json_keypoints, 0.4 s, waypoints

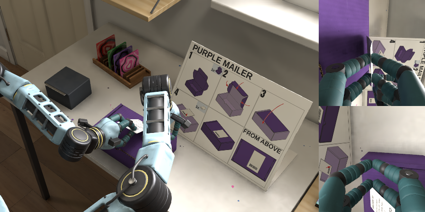R 606 -171 123, 24 0 -97, -97 -1 -24, 0, tips 19 -6 131, 19 7 131, -19 8 130, -19 -5 131. L 532 -77 140, 88 1 -47, 47 1 88, 0, tips 19 4 130, 19 -6 130, -19 -5 131, -19 5 131. Base. Camera -66 -676 1061, 55 45 -70, 63 -78 0
{"right": {"points": [576.3, -171.6, 239.2, 615.3, -171.1, 125.3, 595.9, -171.4, 120.4], "thumb": [18.5, -5.6, 130.5], "index": [18.6, 7.3, 130.7], "middle": [-18.6, 7.9, 130.1], "ring": [-18.6, -5.0, 130.7]}, "left": {"points": [425.5, -77.7, 195.8, 536.3, -76.6, 148.6, 526.9, -76.7, 130.9], "thumb": [18.9, 3.7, 130.2], "index": [18.6, -6.0, 130.1], "middle": [-18.6, -4.7, 130.9], "ring": [-18.6, 4.9, 130.6]}, "base": [0.0, 0.0, 0.000]}

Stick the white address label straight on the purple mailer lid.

{"right": {"points": [576.8, -112.5, 233.7, 615.7, -112.3, 119.8, 596.3, -112.5, 114.9], "thumb": [18.5, -3.1, 129.5], "index": [18.6, 4.3, 128.7], "middle": [-18.6, 4.4, 128.6], "ring": [-18.6, -2.0, 128.7]}, "left": {"points": [420.5, -77.9, 167.9, 531.2, -77.0, 120.6, 521.8, -77.1, 103.0], "thumb": [18.7, -22.4, 113.2], "index": [18.6, 30.0, 100.1], "middle": [-18.6, 33.6, 97.8], "ring": [-18.6, -32.9, 98.3]}, "base": [0.2, -0.1, 0.000]}
